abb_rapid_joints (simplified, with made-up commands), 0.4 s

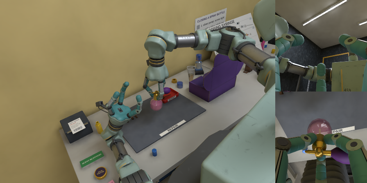R joints 92 38 -82 99 -127 116 -15, 524 -183 179, 6 6 -100, -80 -59 -8, 18, tips 0 -17 145, 11 7 146, -18 10 146. L joints 42 -12 -13 49 -67 128 -151, 488 -13 300, -34 -27 90, 2 95 30, 68, tips 0 42 147, 36 -20 146, -36 -21 147. Torso joints 379. Base. Camera 20 278 668, 67 -48 -56, -65 -75 -14
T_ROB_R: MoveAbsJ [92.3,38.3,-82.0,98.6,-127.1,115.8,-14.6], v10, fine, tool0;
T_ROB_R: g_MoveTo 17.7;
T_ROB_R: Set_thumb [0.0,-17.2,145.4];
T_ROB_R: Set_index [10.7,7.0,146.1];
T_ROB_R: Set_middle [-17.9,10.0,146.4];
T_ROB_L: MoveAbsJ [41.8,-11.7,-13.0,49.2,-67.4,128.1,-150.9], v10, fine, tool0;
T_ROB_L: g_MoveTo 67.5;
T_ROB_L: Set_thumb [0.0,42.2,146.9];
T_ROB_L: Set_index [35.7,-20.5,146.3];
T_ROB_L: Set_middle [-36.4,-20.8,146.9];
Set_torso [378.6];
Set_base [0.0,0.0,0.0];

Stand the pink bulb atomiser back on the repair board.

T_ROB_R: MoveAbsJ [88.2,37.4,-88.3,94.1,-127.4,110.4,-29.0], v200, fine, tool0;
T_ROB_R: g_MoveTo 2.8;
T_ROB_R: Set_thumb [-1.5,-2.5,137.6];
T_ROB_R: Set_index [-3.2,2.1,138.3];
T_ROB_R: Set_middle [5.5,-6.4,130.4];
T_ROB_L: MoveAbsJ [41.8,-11.7,-13.0,49.3,-67.4,128.0,-150.8], v10, fine, tool0;
T_ROB_L: Set_thumb [0.0,42.1,147.0];
T_ROB_L: Set_index [35.6,-20.9,146.0];
T_ROB_L: Set_middle [-36.9,-21.0,146.6];
